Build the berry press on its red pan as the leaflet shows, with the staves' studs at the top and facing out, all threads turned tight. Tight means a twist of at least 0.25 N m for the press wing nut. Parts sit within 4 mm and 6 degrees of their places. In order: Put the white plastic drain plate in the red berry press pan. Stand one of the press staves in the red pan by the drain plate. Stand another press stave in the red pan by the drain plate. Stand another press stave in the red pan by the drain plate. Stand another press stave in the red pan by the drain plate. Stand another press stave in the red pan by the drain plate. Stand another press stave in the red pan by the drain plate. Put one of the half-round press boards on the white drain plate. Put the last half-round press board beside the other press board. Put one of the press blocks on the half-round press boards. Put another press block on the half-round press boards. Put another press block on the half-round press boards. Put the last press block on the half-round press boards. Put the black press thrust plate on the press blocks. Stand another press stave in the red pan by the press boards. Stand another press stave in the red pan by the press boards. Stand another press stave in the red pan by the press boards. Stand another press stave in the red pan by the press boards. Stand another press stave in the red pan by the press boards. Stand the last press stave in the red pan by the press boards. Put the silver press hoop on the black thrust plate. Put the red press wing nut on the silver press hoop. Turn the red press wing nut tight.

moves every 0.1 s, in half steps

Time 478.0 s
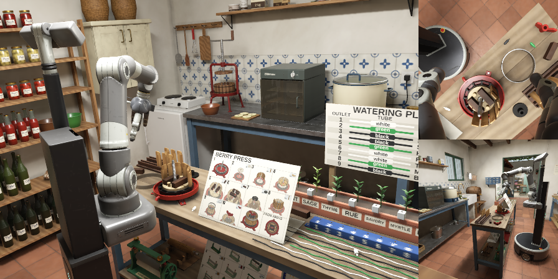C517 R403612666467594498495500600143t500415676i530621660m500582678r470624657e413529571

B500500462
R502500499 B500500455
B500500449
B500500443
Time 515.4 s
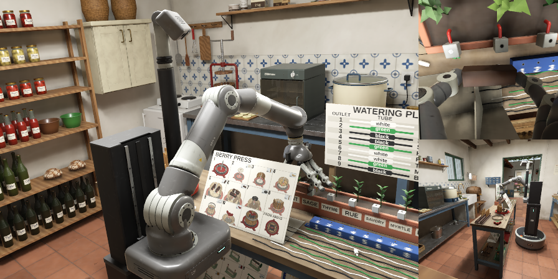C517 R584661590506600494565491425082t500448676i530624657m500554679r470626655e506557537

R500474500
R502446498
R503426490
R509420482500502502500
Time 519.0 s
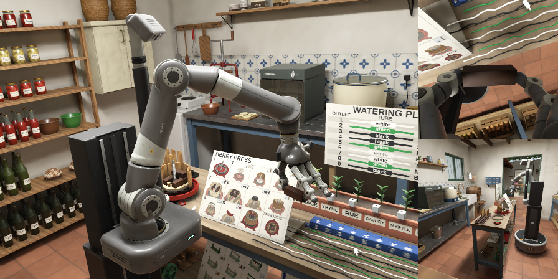C517 R562638532508600494547491412082t500448676i530624657m500554679r470626655e469532519

B444500498
B441500498
B438500498
B435500498
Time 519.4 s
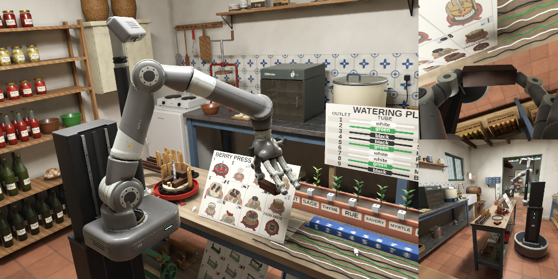C517 R542638549508600494546491412082t500448676i530624657m500554679r470626655e449532536

B432500498
B431500497
B430500497
B428500497
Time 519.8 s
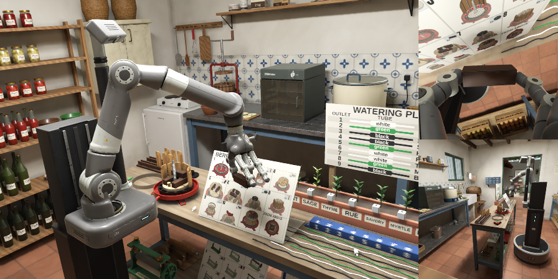C517 R522638566508600494546491411082t500448676i530624657m500554679r470626655e426532556

B427500498
B428500498
B428500497
B429500497
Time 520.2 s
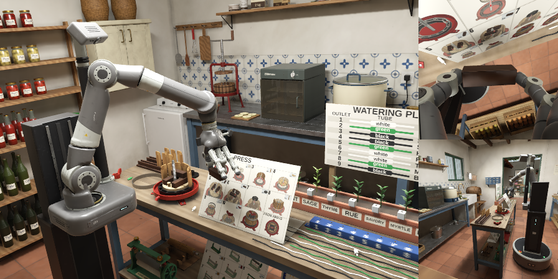C517 R498638587508600494545491411082t500448676i530624657m500554679r470626655e402532577

B430500498
B431500498
B434500497
B436501497
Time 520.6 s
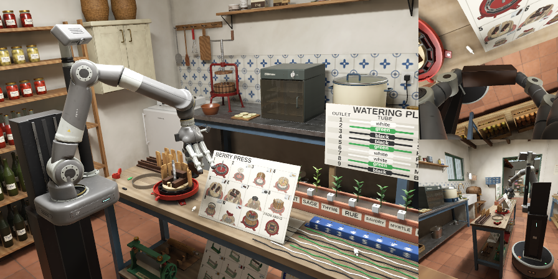C517 R472638609508600494544491411082t500448676i530624657m500554679r470626655e379532597

B439500498
B442500500
B446500499
B449500498
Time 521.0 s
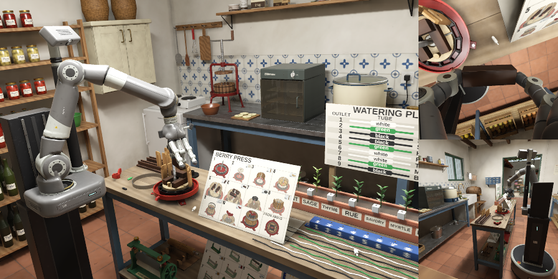C517 R454638625508600494544491410082t500448676i530624657m500554679r470626655e360532615

B454500499
B458500498
B463500499
B468500499
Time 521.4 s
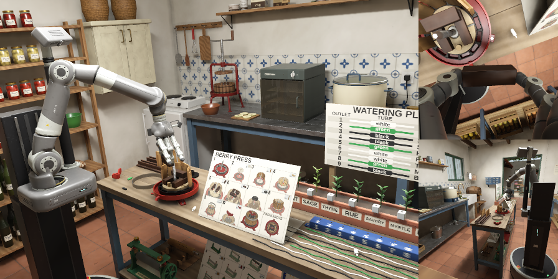C517 R441638637508600494543491410082t500448676i530624657m500554679r470626655e346532628

B473500499
B478500499
B483500499
B489500500
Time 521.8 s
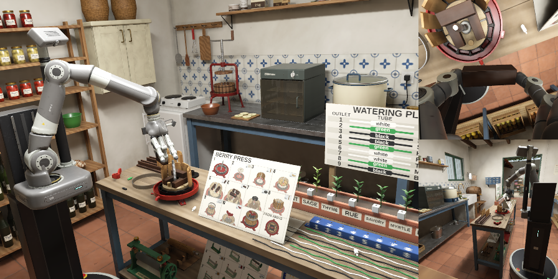C517 R434638643508600494543491410082t500448676i530624657m500554679r470626655e339532634

B495500500
B499500505
B500500516
B500500530
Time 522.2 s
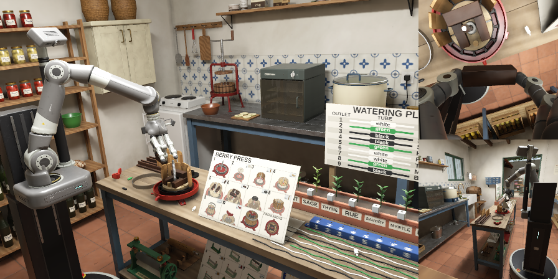C517 R433638646508600494545492411082t500448676i530625657m500554679r470626655e337532636

R498500504 B500500543
B500500555
R498500502 B500500564
R498498502 B500500569
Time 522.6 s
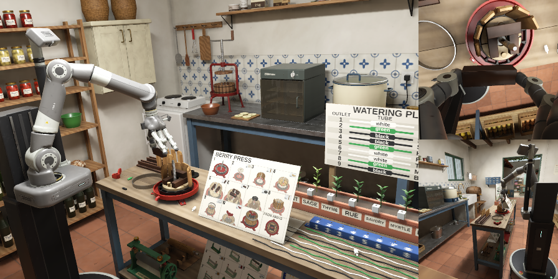C517 R427638672508600496561491421082t500448676i530625657m500554679r470626655e336532643

B500500570
B500500570
B500500566
B500500558
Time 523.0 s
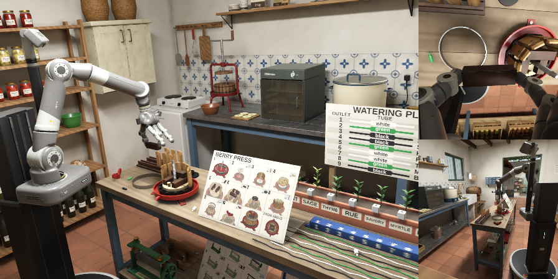C517 R417638696509600497574491434082t500448676i530625657m500554679r470626655e331532651

B500500548
B500500537
R501500498 B500500523
hold
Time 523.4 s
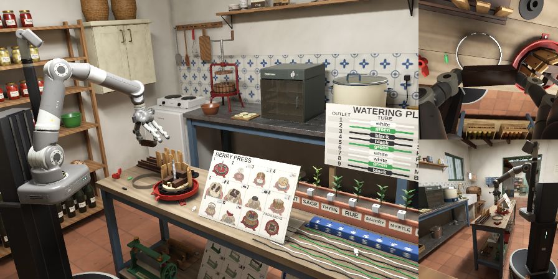C517 R408638710510600498582491443082t500448676i530625657m500554679r470626655e328532656

R502500496
hold
hold
R500498500
hold
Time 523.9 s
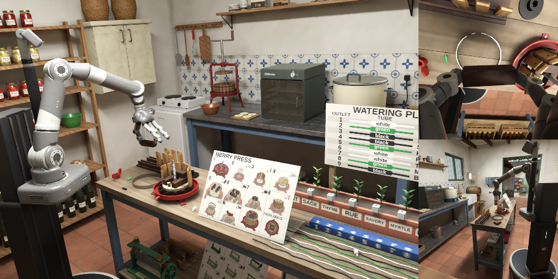C517 R408638710509600498582491443082t500448676i530625657m500554679r470626655e328532655

hold
hold
R499504473500502500500
R497510442500504500500
